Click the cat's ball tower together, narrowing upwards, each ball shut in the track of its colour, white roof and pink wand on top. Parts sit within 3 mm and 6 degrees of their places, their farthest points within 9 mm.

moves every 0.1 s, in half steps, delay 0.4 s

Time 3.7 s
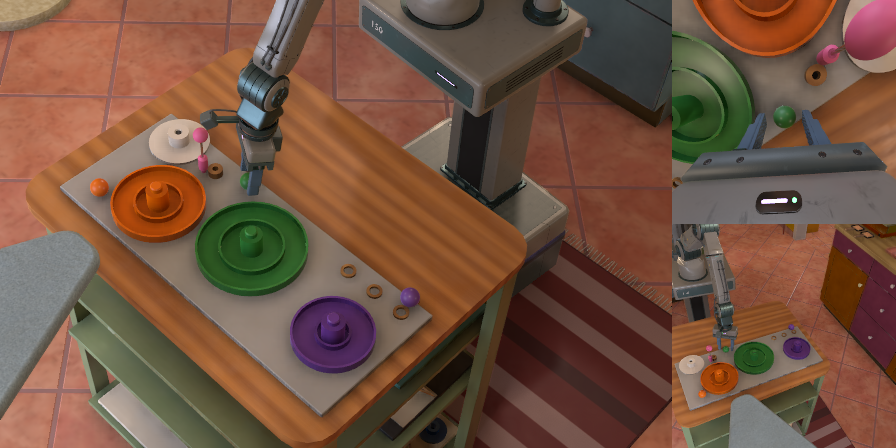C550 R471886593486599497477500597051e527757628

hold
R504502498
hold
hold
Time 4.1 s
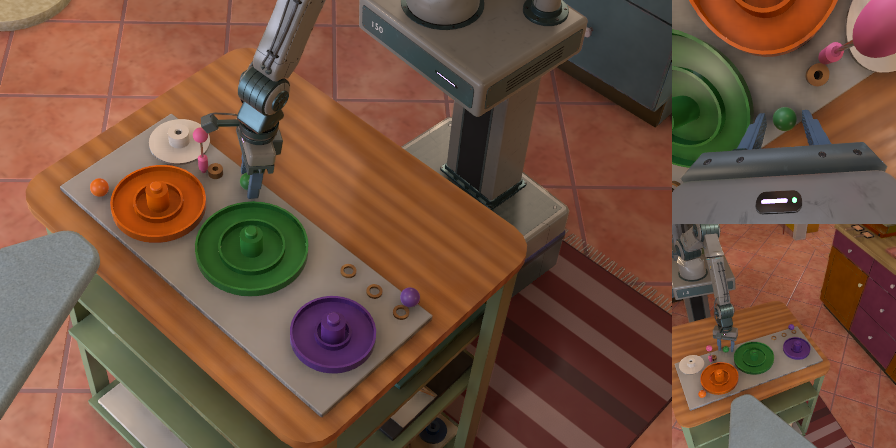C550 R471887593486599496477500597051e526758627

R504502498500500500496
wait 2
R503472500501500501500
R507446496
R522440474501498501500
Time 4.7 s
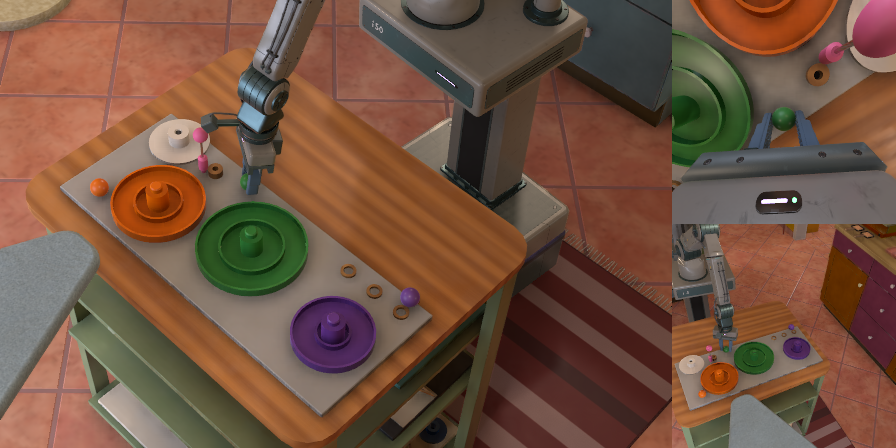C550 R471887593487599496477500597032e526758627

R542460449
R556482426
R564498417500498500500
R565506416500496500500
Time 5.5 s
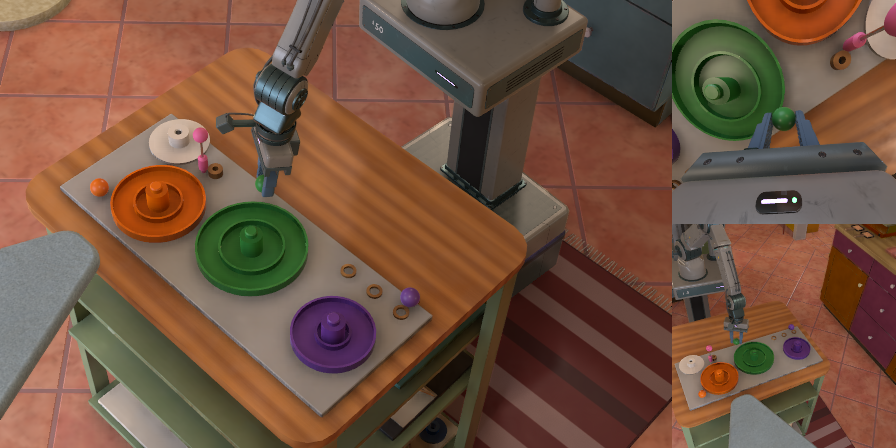C550 R480876580486599496475500597032e536754625

R516520482
R506518497
hold
R501506499
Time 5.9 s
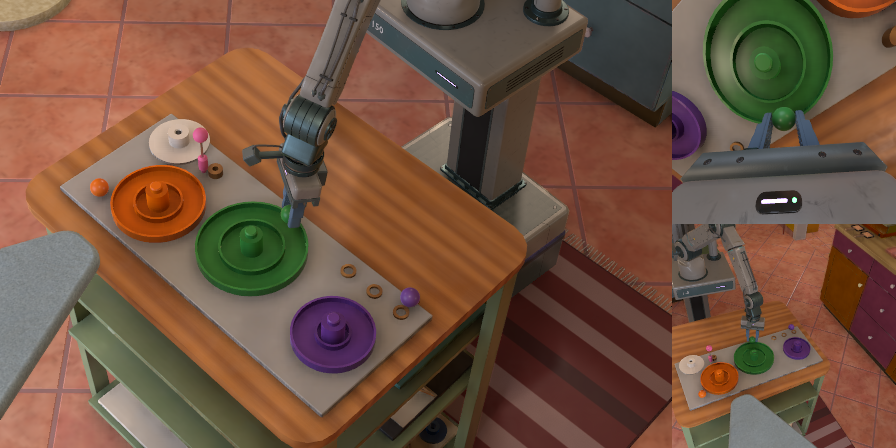C550 R491877564486599496473500596032e542759617

hold
hold
hold
hold
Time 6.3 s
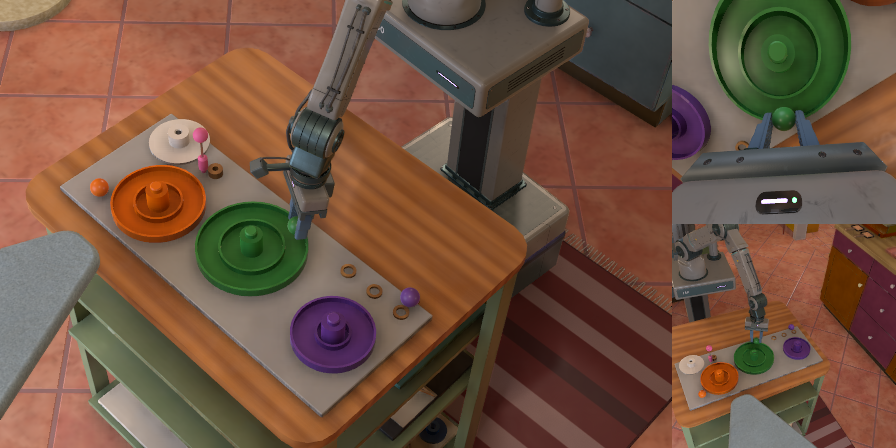C550 R493880562487599496473500596032e543762614

hold
hold
hold
R500512500
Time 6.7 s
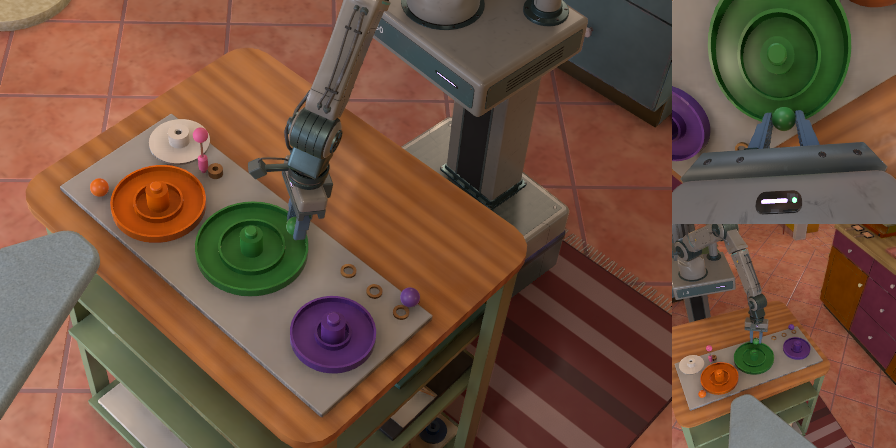C550 R493880562487599496473500596032e543762614

R500520500
R501526499
R504524498
R504516498
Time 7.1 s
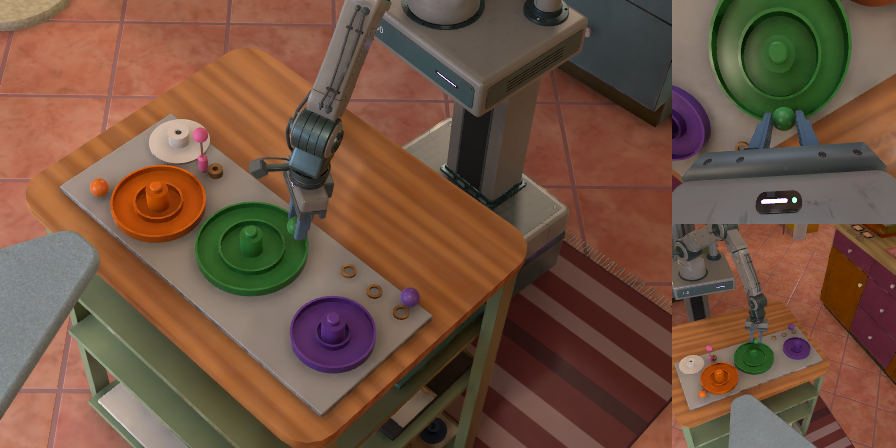C550 R493880562487599496473500596032e543762614

R503508500
hold
hold
hold
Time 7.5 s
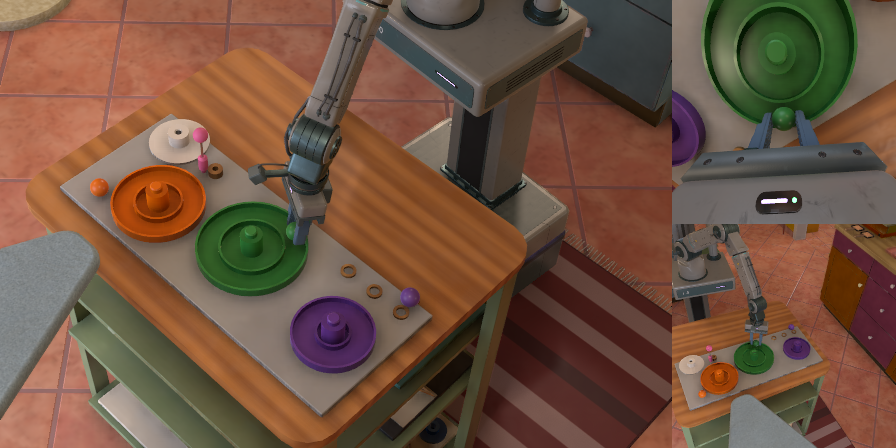C550 R493884562487599496473500596032e542764613

hold
hold
hold
R503504500
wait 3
R503502500500500500510
R503502500500500500508
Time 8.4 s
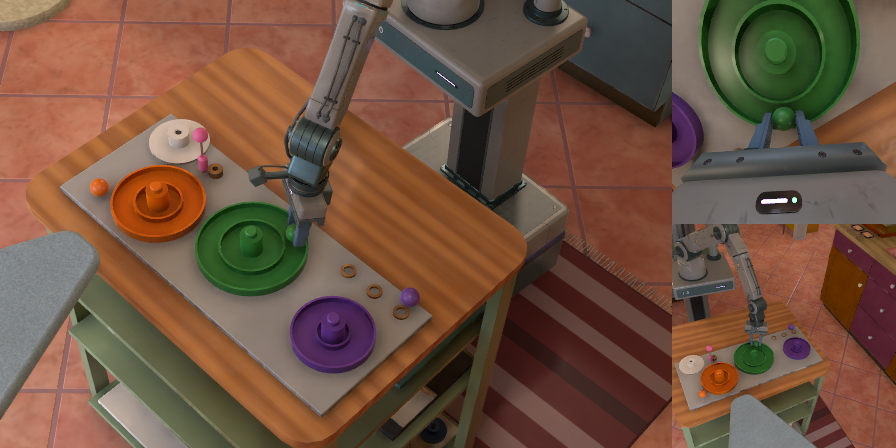C550 R493885562487599496473500596032e542765612

hold
hold
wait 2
R503496500
R501468499
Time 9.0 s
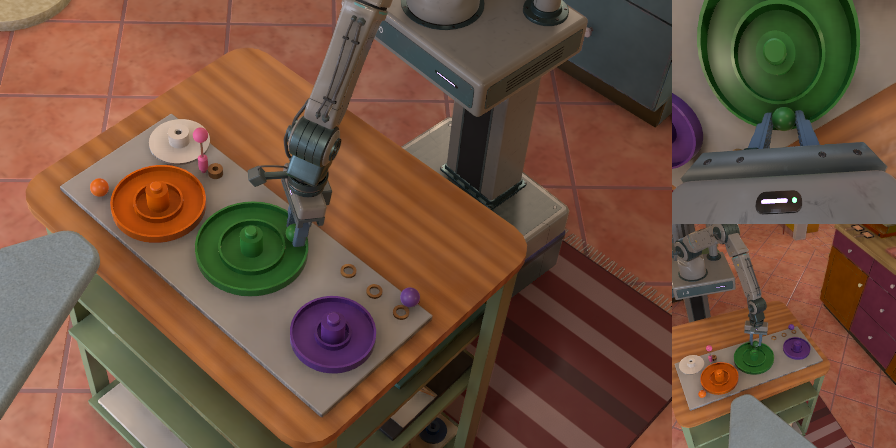C550 R492885562487599496473500596032e542765613

R499436499501500501517
R482416505
R459422514
R426452524
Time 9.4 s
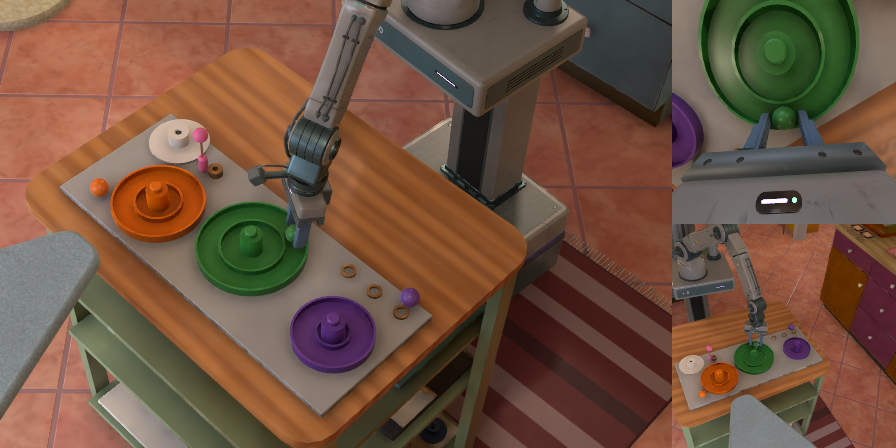C550 R492884562487599496473500596040e542764613

R402484529
R389504533
R385506535
R387506536
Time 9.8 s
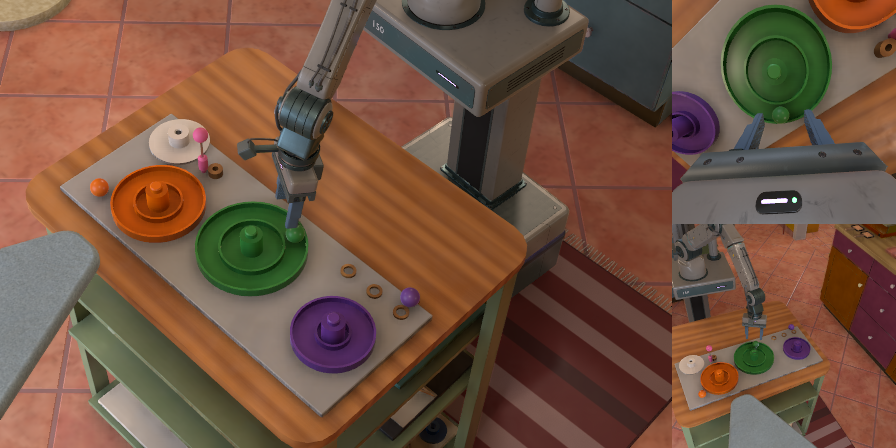C550 R487869563486599496473500596057e542757619

R388506535
R393504532
R399500532
R409500530
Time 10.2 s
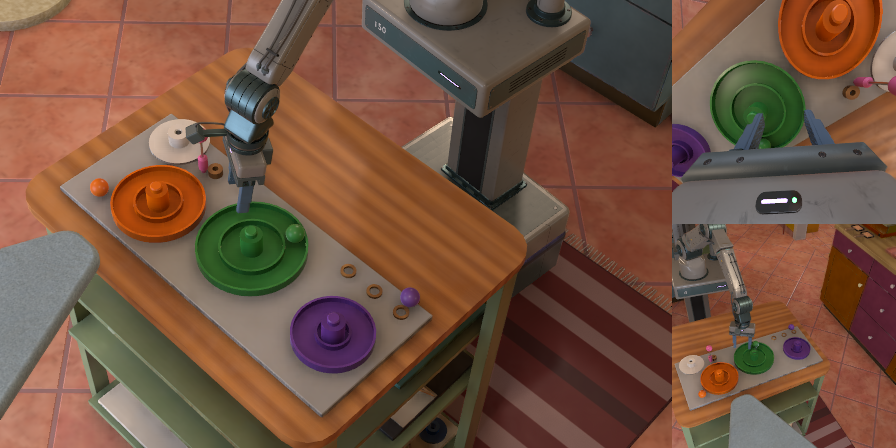C550 R465868570487599496473500596057e529760623

R413506528
R441516522
R475522509
R499518501
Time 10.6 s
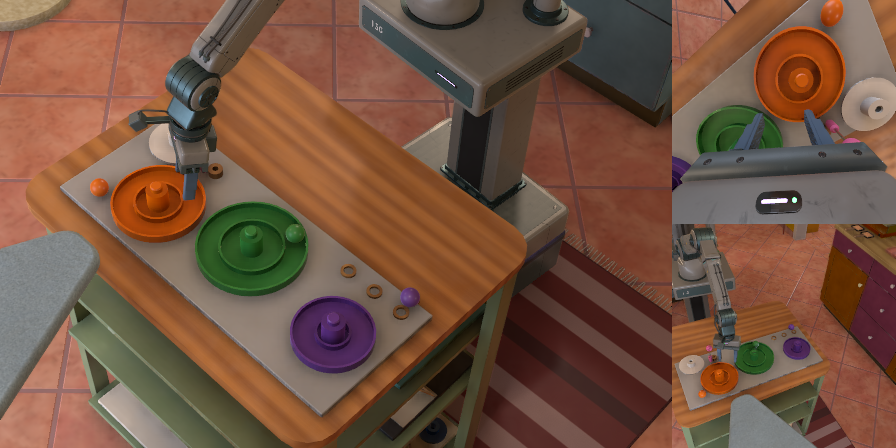C550 R442869578487599496473500596057e517766627

R501510499
R503504500
R506502500500502500500
hold
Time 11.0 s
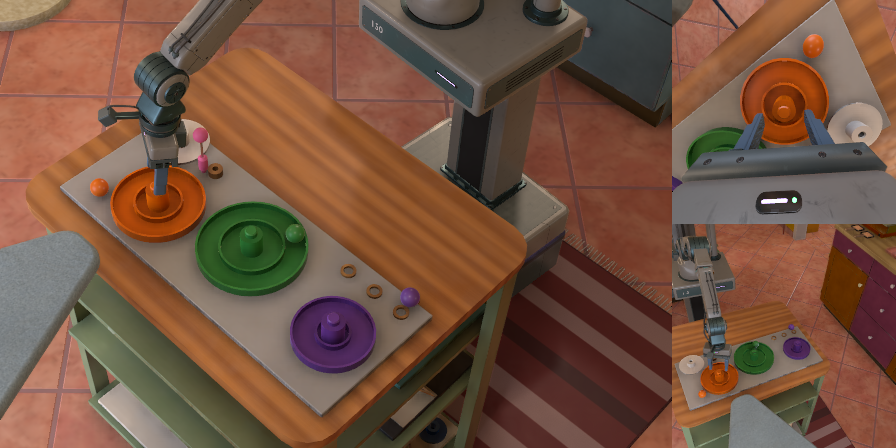C550 R431872581487599496472500596057e509773629

hold
hold
R503530500
R503558500
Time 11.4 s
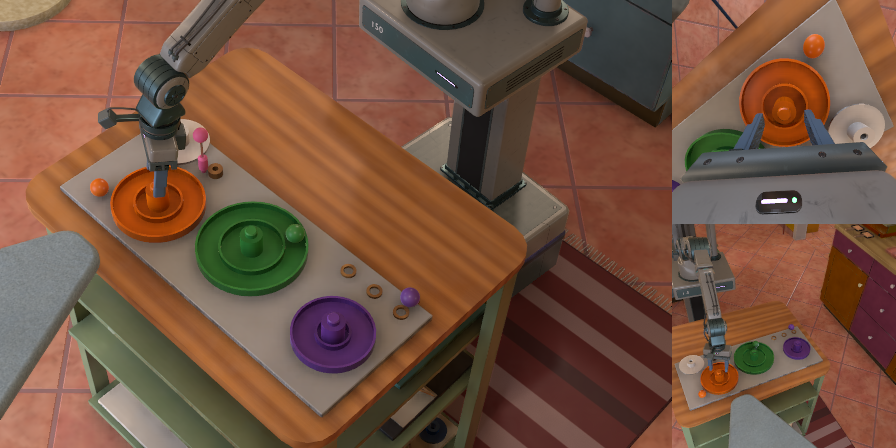C550 R431872581487599496473500596057e509774629

R503566500
R503544497
R506522500
hold
hold
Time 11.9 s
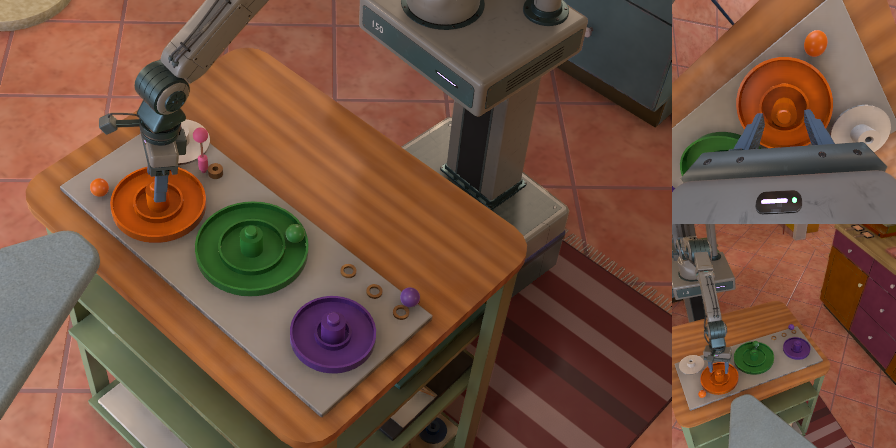C550 R431878581487599496473500596057e507777628

R504500501500500500460
R504500498500500500460
R504500498501500501460
R506502500501500501490
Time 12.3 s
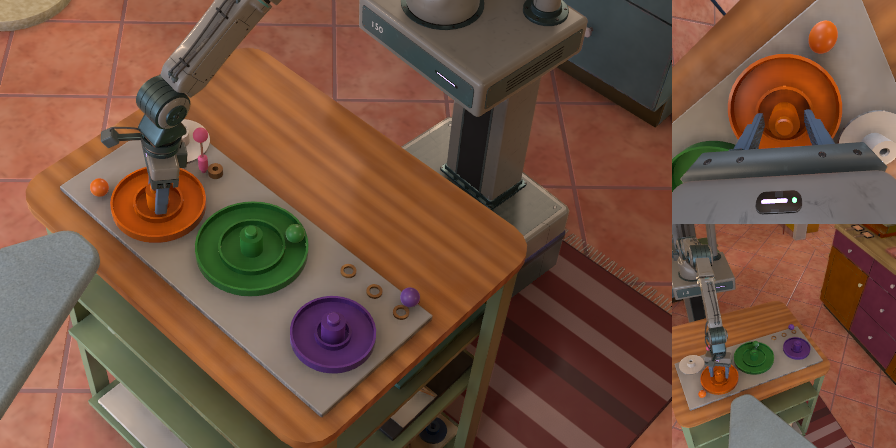C550 R430884581487599496473500596057e506780627

R506502500500500500490
R506502500500500500490
hold
hold
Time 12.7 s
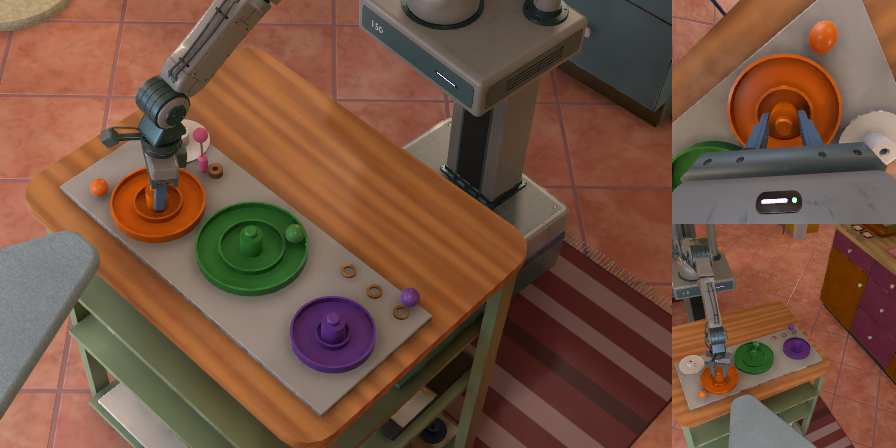C550 R430884581487599496473500596039e506780626

hold
hold
R504468501
R508438497
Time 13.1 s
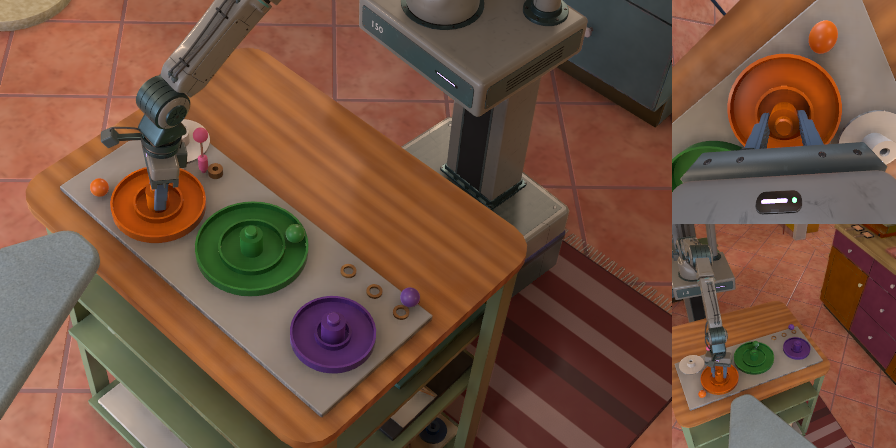C550 R431884581487599496473500596039e506780627

R533424482
R567440464
R589454449
R597464446
R599470447500498500500
R599472447
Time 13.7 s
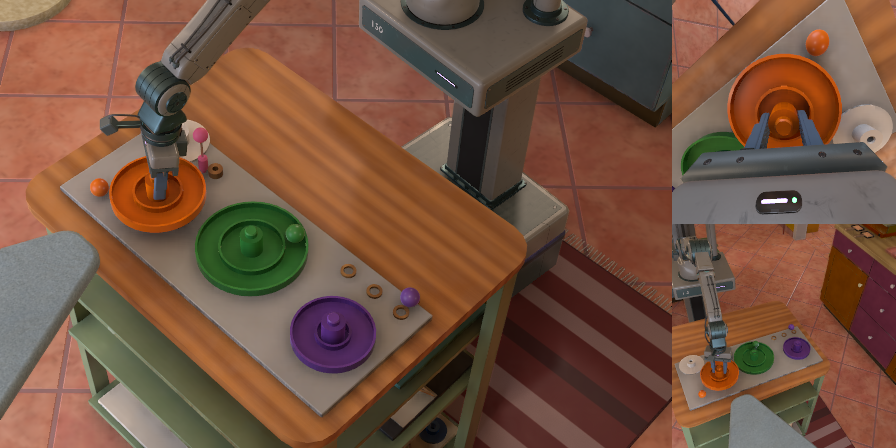C550 R432874580487599496474500596039e509774627

R599472447
R597476449
R588496453
R571518462
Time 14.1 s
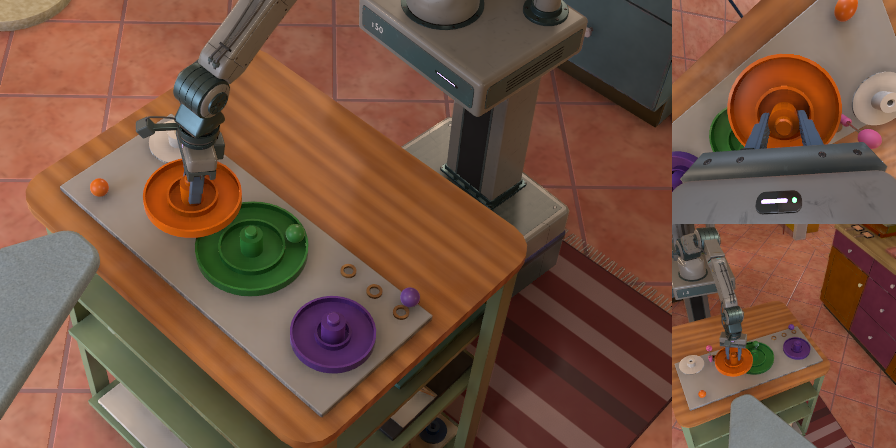C550 R450866570487599496473500596039e521766623

R543532477
R520530491
R506520500
R506510500
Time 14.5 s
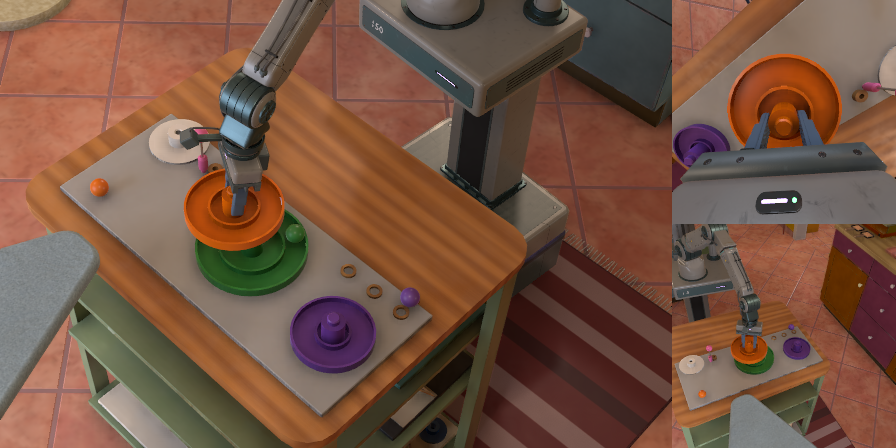C550 R469862559487599496473500596039e532762620

hold
hold
R503500500
hold
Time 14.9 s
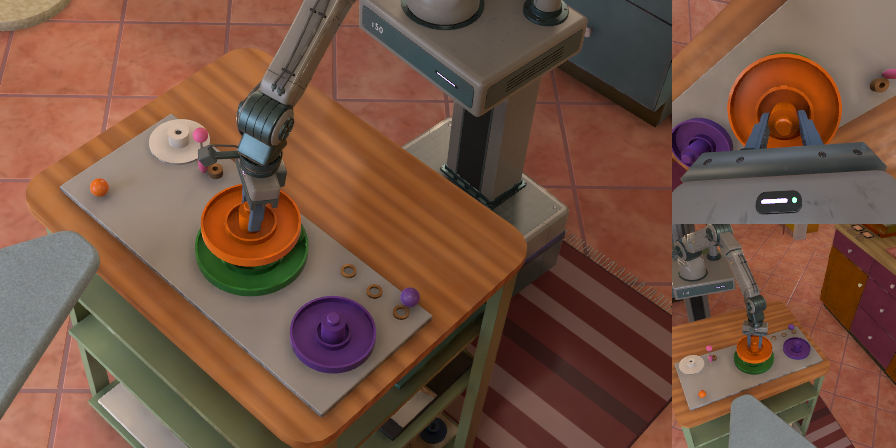C550 R474867556487599496473500596039e534764617

hold
R501508501
R501516501
R501522501
R503522500
R504522501
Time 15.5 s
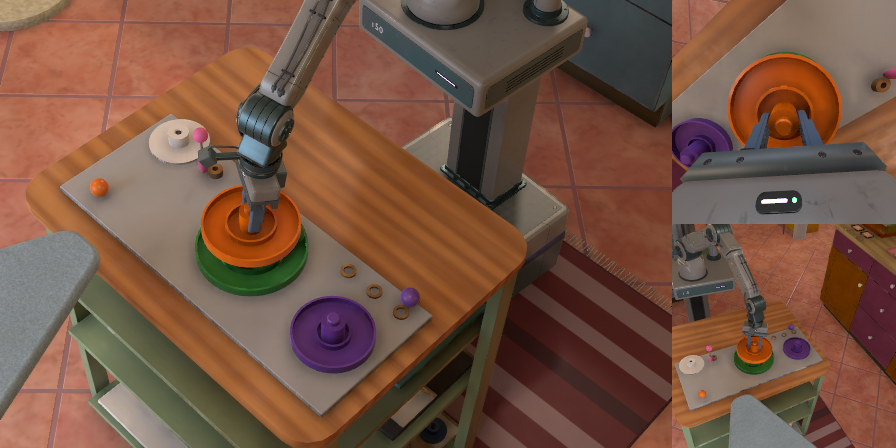C550 R474868556487599496473500596039e534764616

R506524500
R503526500
R503536500
R503542500
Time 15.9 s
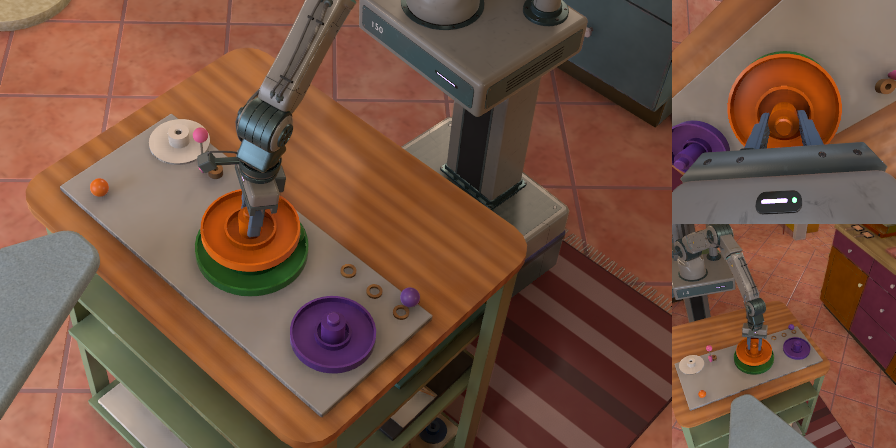C550 R473871556487599496473500596039e533766616

R503546500
hold
hold
R501528501
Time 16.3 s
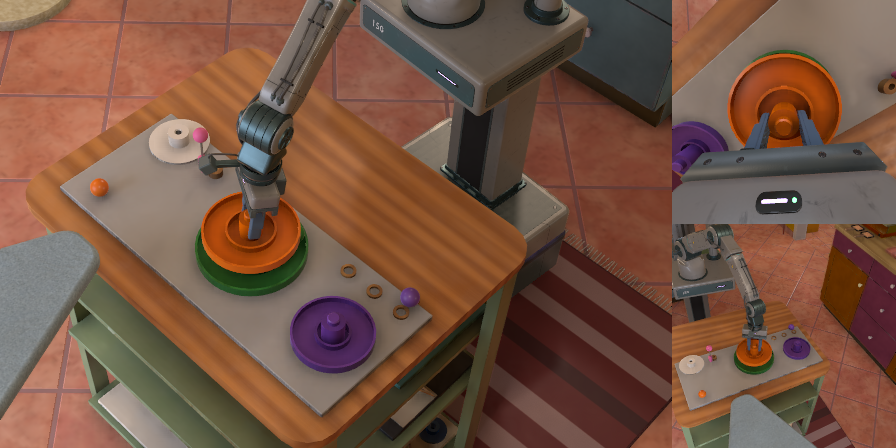C550 R474872556487599496473500596039e533767615

R503512500500500500500
R503504500
R503500500
R503498500
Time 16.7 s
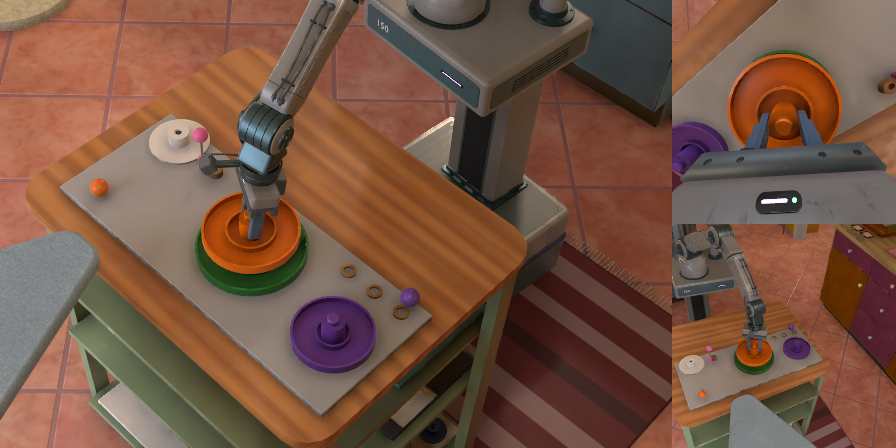C550 R474872556486599496473500596039e530768615

R503498500
hold
R504498498
hold
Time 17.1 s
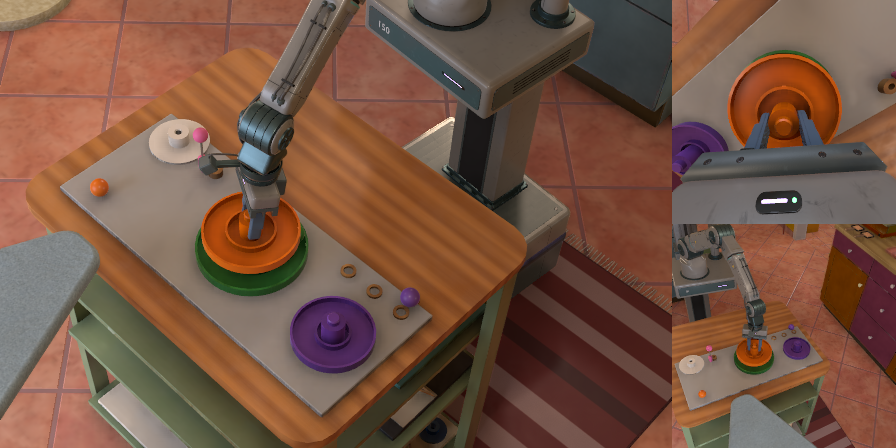C550 R474872556486599496473500596039e531768616

R508498500 B500500500
hold
hold
hold
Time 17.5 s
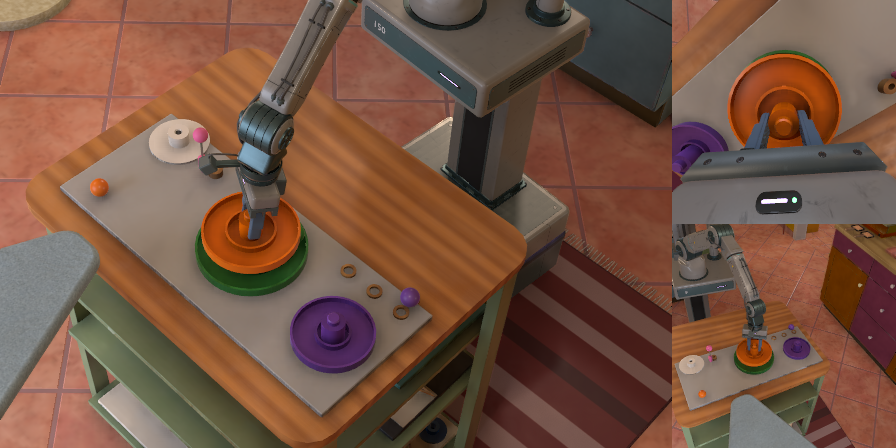C550 R474872556486599496473500596039e532767615

R507498501
hold
hold
hold
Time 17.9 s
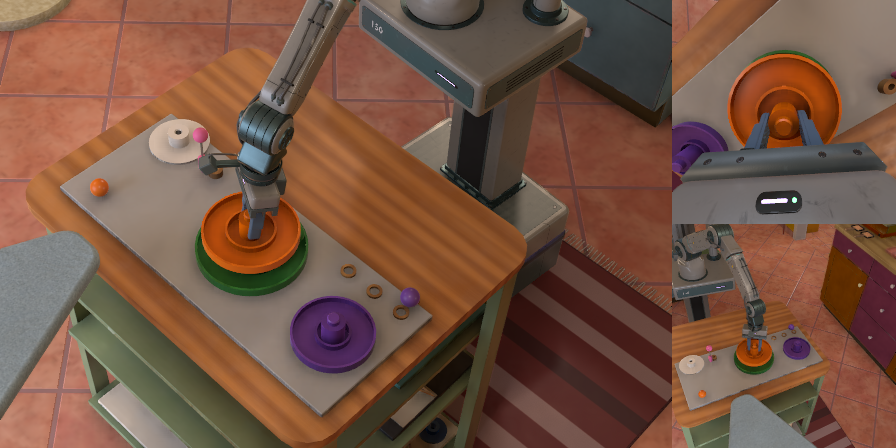C550 R473872556486599496473500596039e533766615

R506498500500500500511
hold
hold
hold
R503496500
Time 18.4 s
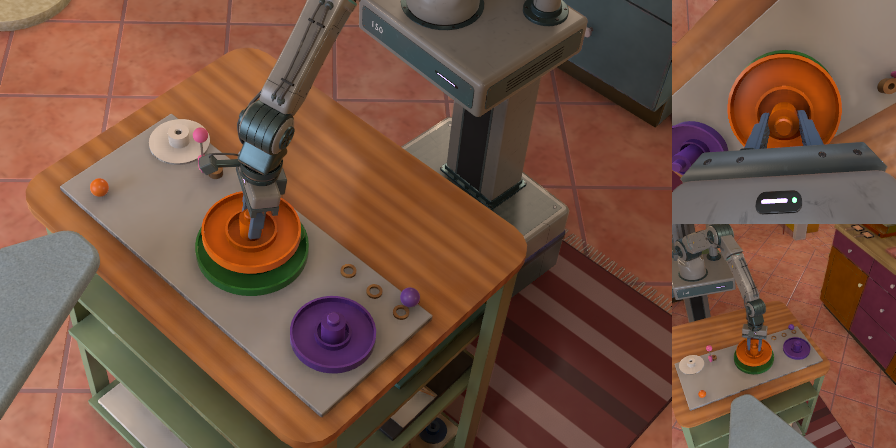C550 R474872556486599496473500596039e533766615

R500468500
R490444502500500503500
R461452515499498504500
R432478532499496504500
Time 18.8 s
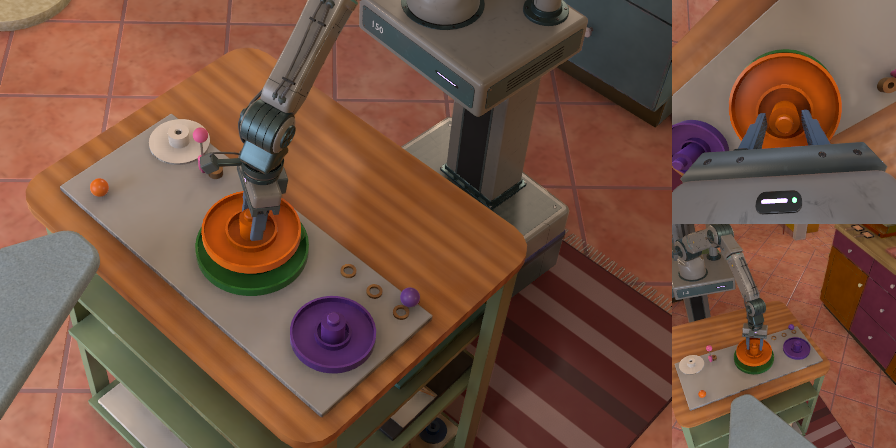C550 R474872556487599496473500596050e534766615

R408504543499496504500
R401516544499496507500
R400522546499496507500
R402520543499496507500
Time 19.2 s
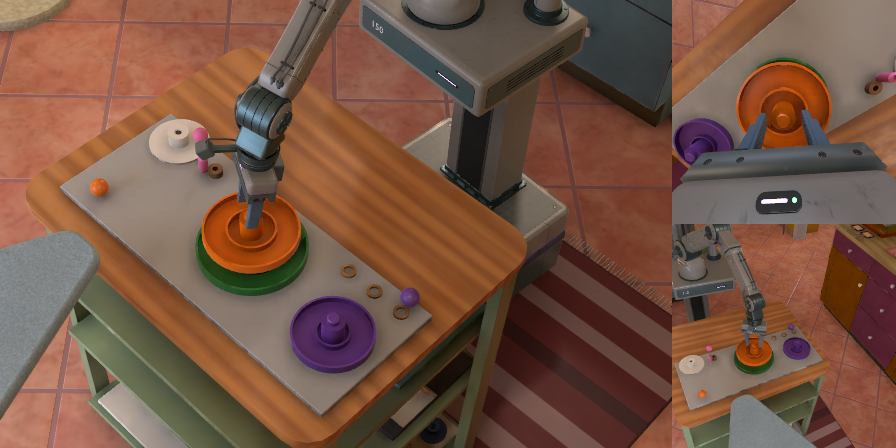C550 R471863557485599495472501596050e534762618

R405520543497496506500
R402520546497496506500
R402522546497496506500
R404520544499496507500
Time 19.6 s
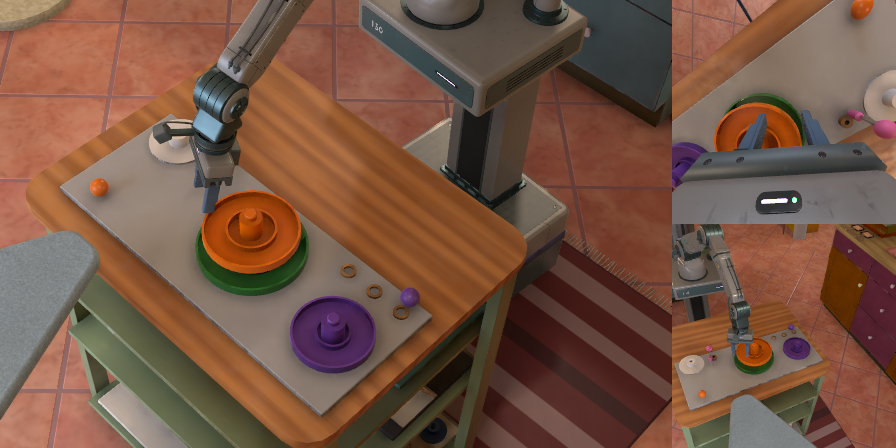C550 R451865566482598494469500595050e523765622

R405520545499496507500
R407520547
R412522544499498504500
R428524536499498504500
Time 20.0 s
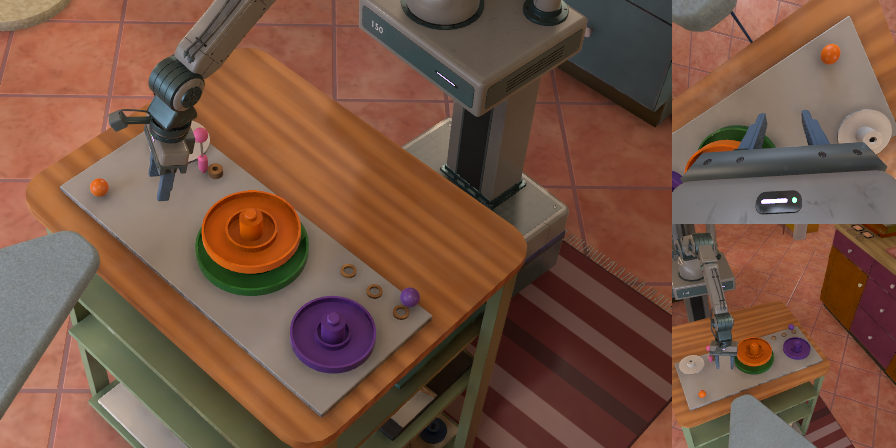C550 R430869576479597492466501594050e512771627

R460524523499498504500
R488522510
R501516501
hold
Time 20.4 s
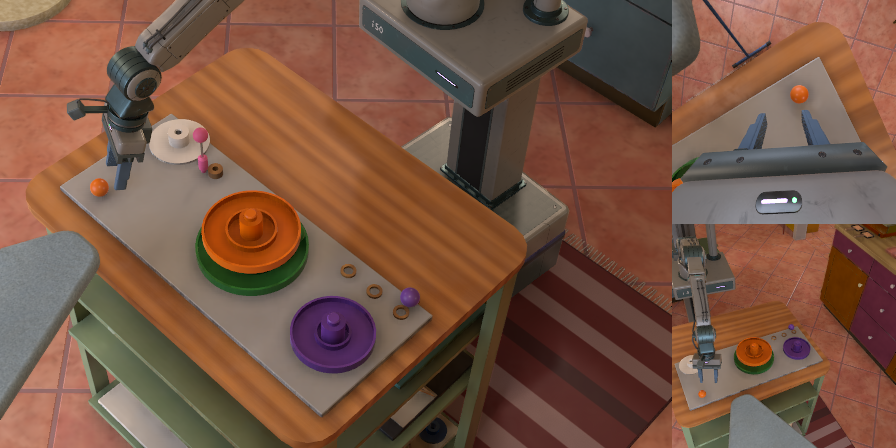C550 R411873585476597491464500593050e500781633

R506502500
R507502501
hold
hold
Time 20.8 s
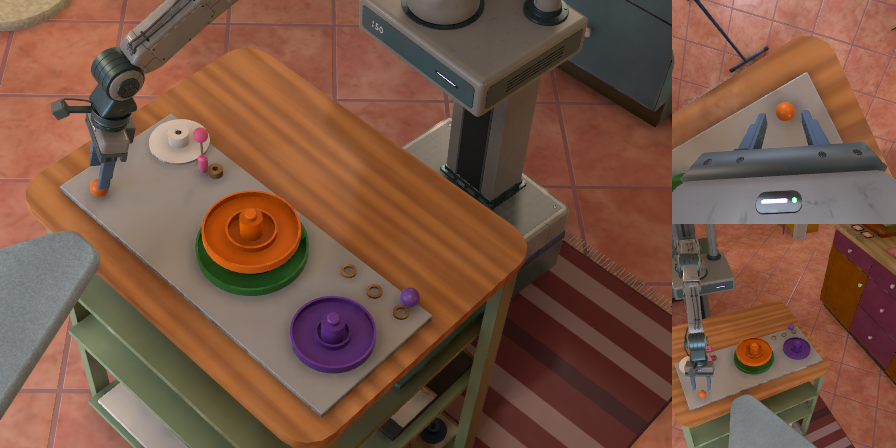C550 R404877588475596490463500593050e496787634

R507504501
R507524501
R504544501
R504548501
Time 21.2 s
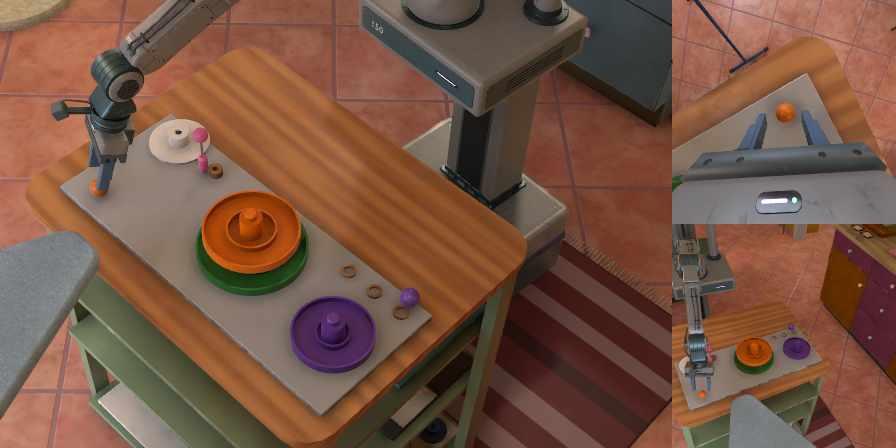C550 R404878588475596490463500593050e496788634

R504532501
R507516501
hold
hold
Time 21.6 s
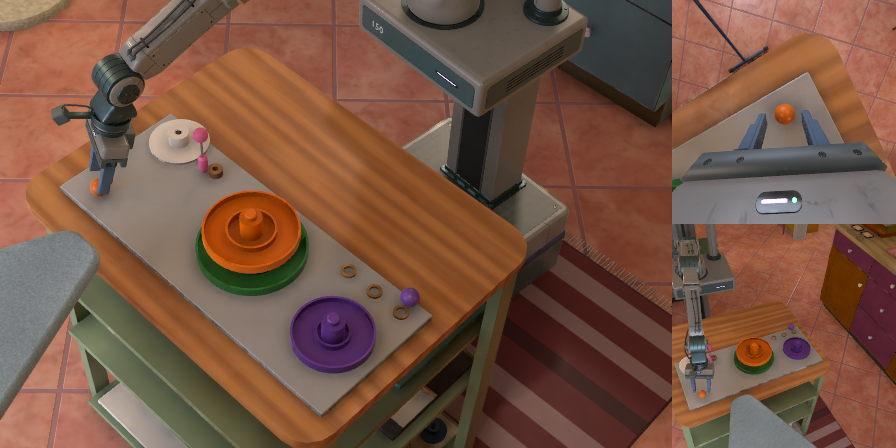C550 R404882588475596490463500593050e495790634

R508500500500500500479
hold
hold
hold
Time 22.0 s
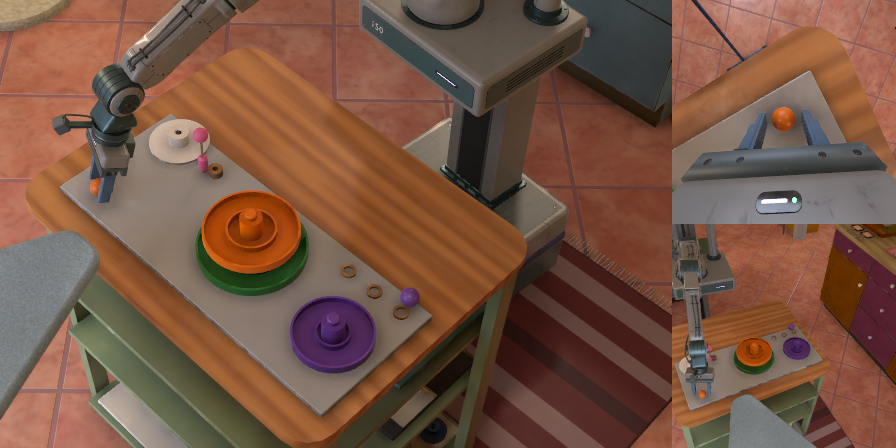C550 R403886588474596490463500593050e494793634

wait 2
R507468501
R514438500
R539426490501500499500
R573442481504500496500
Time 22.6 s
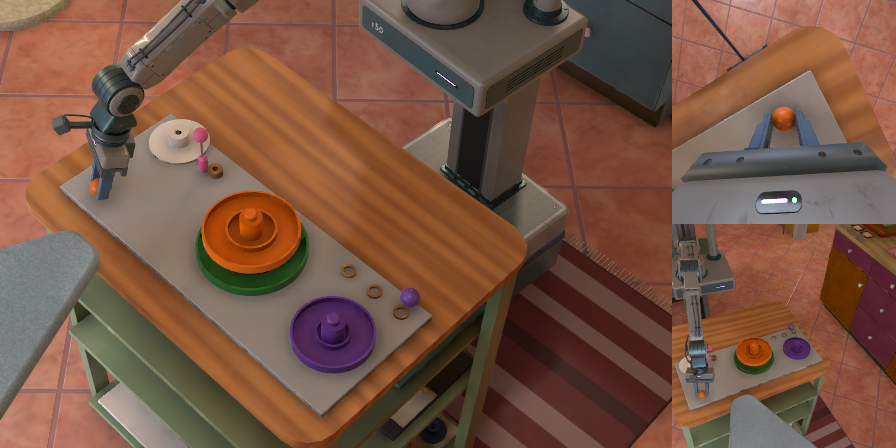C550 R403886588475596490463500593032e494794634

R594458470504500496500
R605466467503500497500
R608474467501498496500
R609474468503498494500
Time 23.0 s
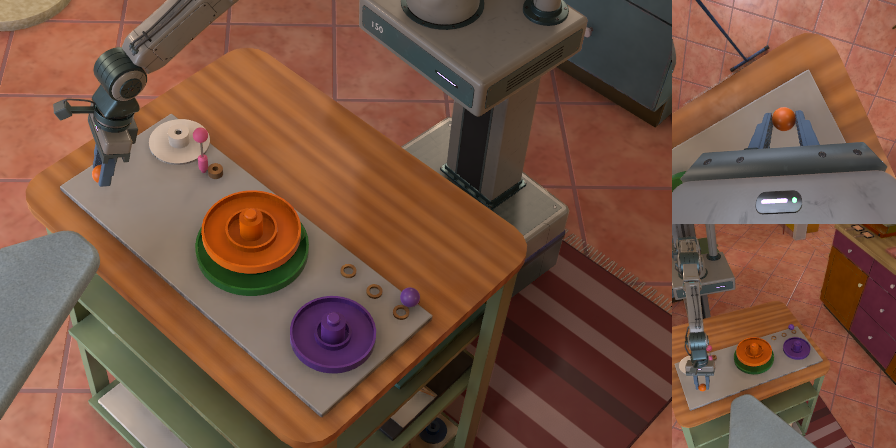C550 R407876587476596490463500593032e497786634

R608474470503500494500
R608474470504500496500
R608474470504500496500
R608474467504500496500
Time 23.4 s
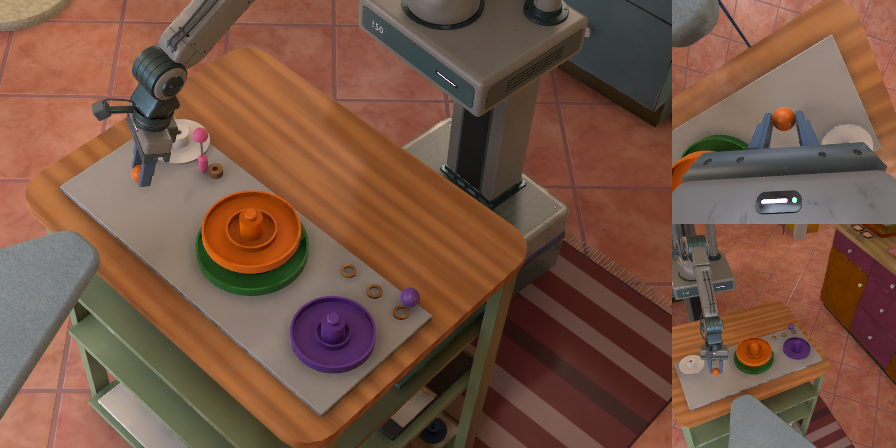C550 R427869581478597491463500593032e508771631

R608474467503500494500
R608476470
R607476471501500496500
R608476470503500494500
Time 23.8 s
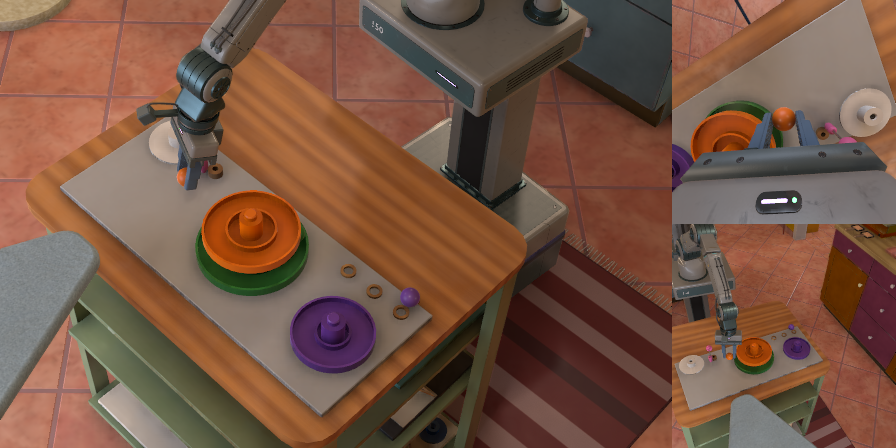C550 R448863574481598493463500593032e521761628

R607490468
R602508470503500497500
R579542478
R551564487
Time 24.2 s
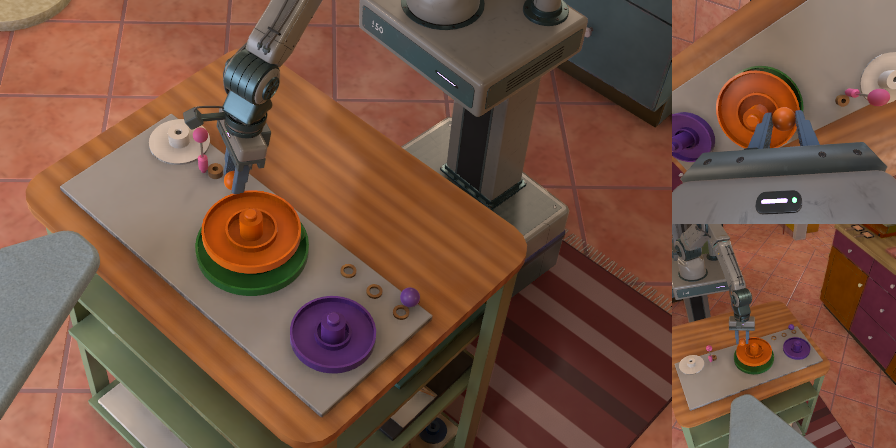C550 R469858568485599493463500593032e532754627

R524562495
R507542498
R501522501
R500512500
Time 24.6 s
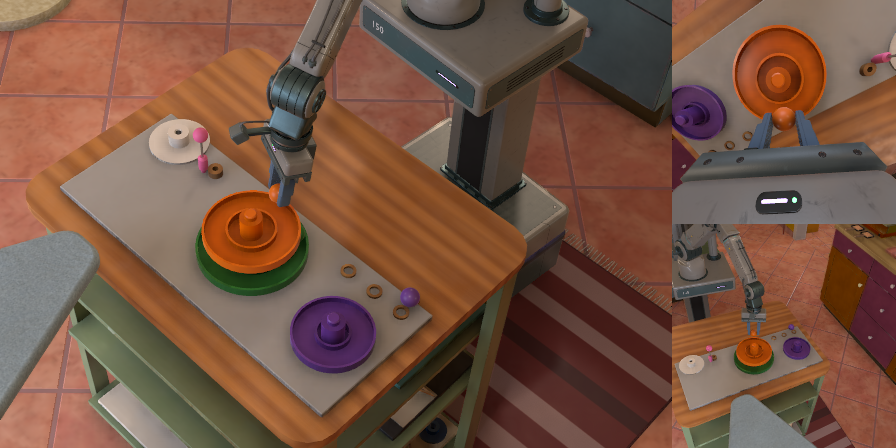C550 R487861562486599495463500593032e542752624

hold
hold
hold
hold
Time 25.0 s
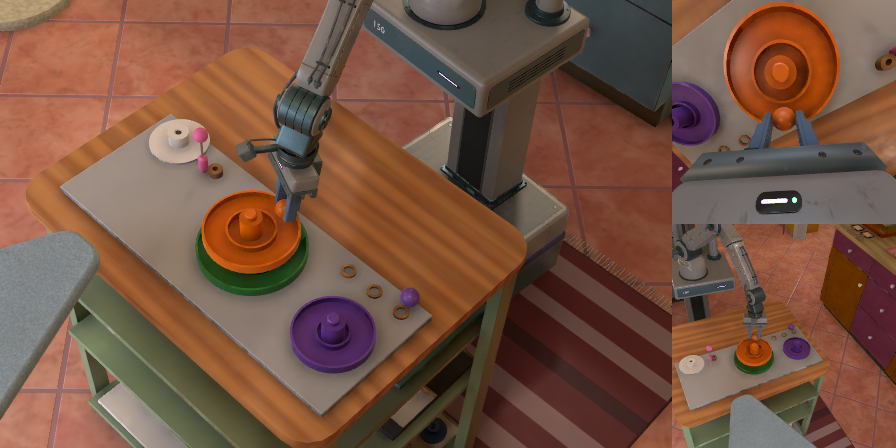C550 R488869562486599495463500593032e541756620

hold
hold
R506510503
R509520503
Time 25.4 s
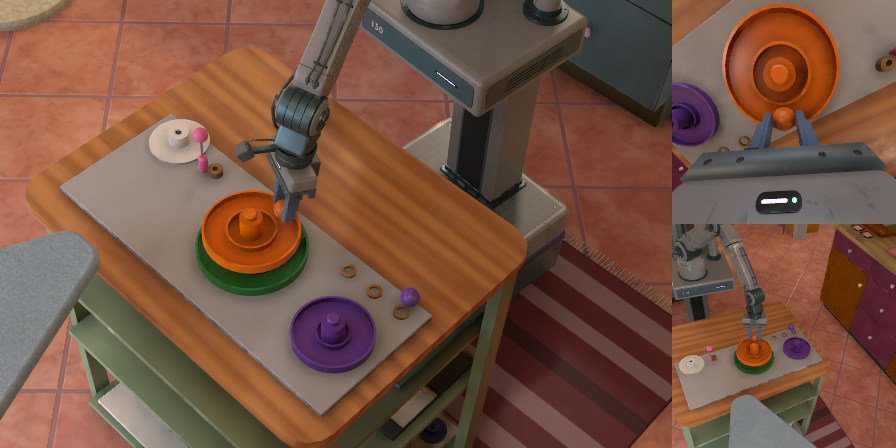C550 R488869562487599495463500593032e541756620

R510526501
R507524498
R503518500
R503508500
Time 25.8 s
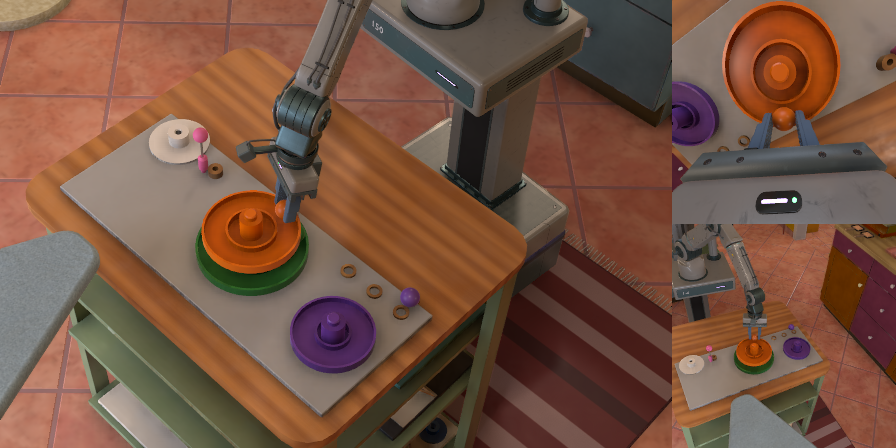C550 R488870562487599495463500593032e541756620

hold
hold
hold
R503502500500500500510
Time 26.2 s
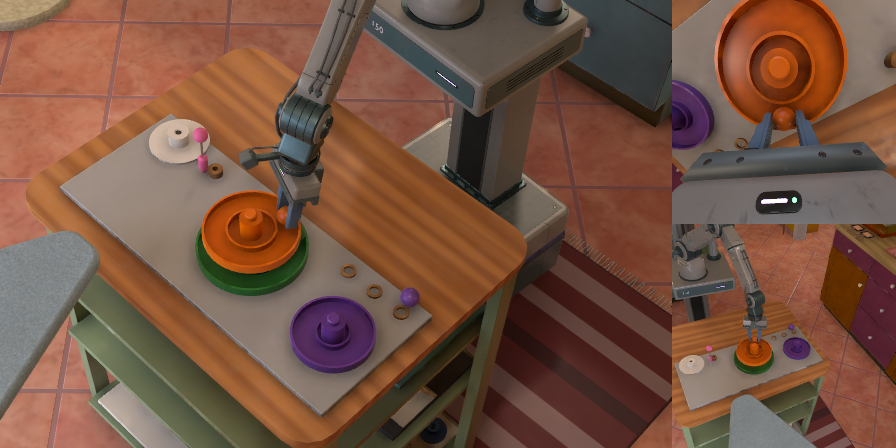C550 R489874562486599495463500593032e541758618

R503502500500500500508
hold
hold
R504496498
R504470498500498500500
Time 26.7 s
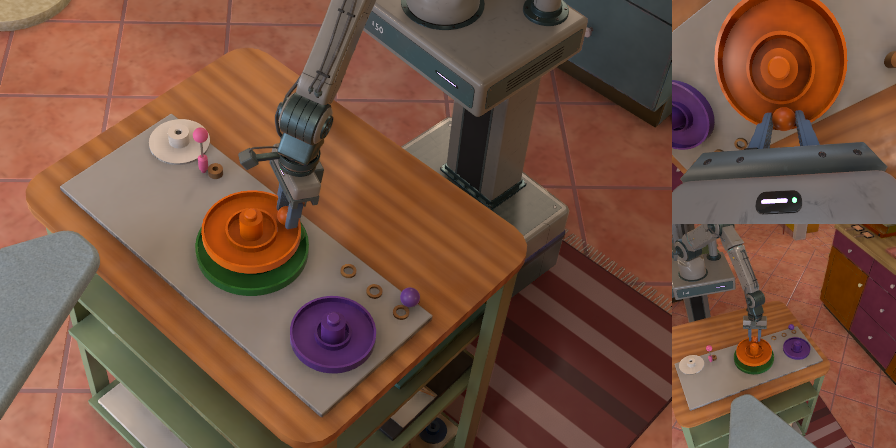C550 R489873562487599495463500593041e541758618

R505444494500494500517
R519446465500488503500
R532470431499482504500
R544498404499480504500
